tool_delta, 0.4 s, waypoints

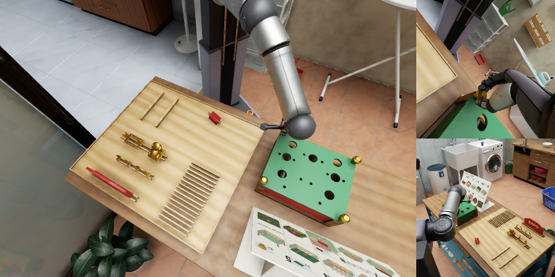R 247 630 378, 0 100 0, 38 0 93, 16, tips 9 25 104, 21 51 105, 6 56 106, -9 35 48. Base. Camera 748, -2 88 48, 100 3 0

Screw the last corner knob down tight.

R498502499500500557484t509530487i497488495m499483493r500501499 B500500500
